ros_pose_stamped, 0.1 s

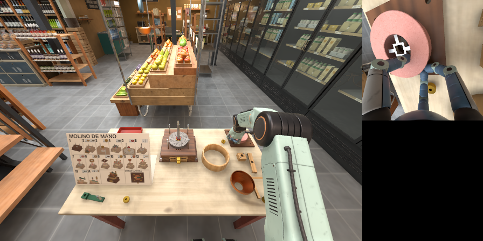R 628 -180 31, 23 -21 -95, -71 63 -31, 25, tips 0 -35 146, 1 12 141, -10 10 139. Base. Head 0 41. Camera 59 210 717, 75 0 -66, 0 -100 0
pose: {position: {x: 0.6280, y: -0.1801, z: 0.0315}, orientation: {x: -0.403, y: 0.901, z: -0.145, w: 0.065}}
gripper: {position: 0.0247}
thumb: {thumb_x: 0.0000, thumb_y: -0.0346, thumb_z: 0.1456}
index: {index_x: 0.0008, index_y: 0.0120, index_z: 0.1406}
middle: {middle_x: -0.0103, middle_y: 0.0101, middle_z: 0.1386}
base: {forward: 0.0000, left: 0.0000, turn_left: 0.000}
head: {pan: -0.001, tilt: 0.722}

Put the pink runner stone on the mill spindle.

pose: {position: {x: 0.6292, y: -0.1782, z: 0.0405}, orientation: {x: -0.401, y: 0.901, z: -0.151, w: 0.068}}
gripper: {position: 0.0104}
thumb: {thumb_x: 0.0000, thumb_y: 0.0001, thumb_z: 0.1295}
index: {index_x: -0.0207, index_y: -0.0120, index_z: 0.1169}
middle: {middle_x: 0.0066, middle_y: -0.0040, middle_z: 0.1263}
base: {forward: 0.0001, left: 0.0003, turn_left: 0.000}
